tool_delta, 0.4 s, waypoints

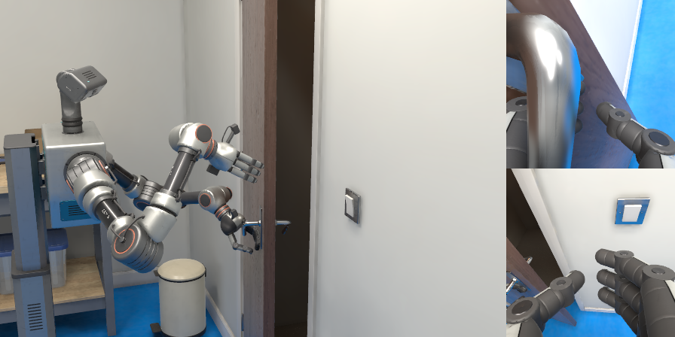R 1 527 1858, 79 50 37, 42 0 -91, 12, tips 0 -15 145, 23 14 147, 0 14 147, -23 14 147. L -2 899 2191, 64 61 -46, -76 45 -46, 12, tips 0 15 145, 23 -14 147, 0 -15 147, -23 -15 147. Base. Camera 1827, 0 27 96, 100 0 0

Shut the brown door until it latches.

R515529557490491508501t500500500i500500500m500500500r500500500 L497428560513495490504t500500500i500499500m500496501r500496501 B500500500
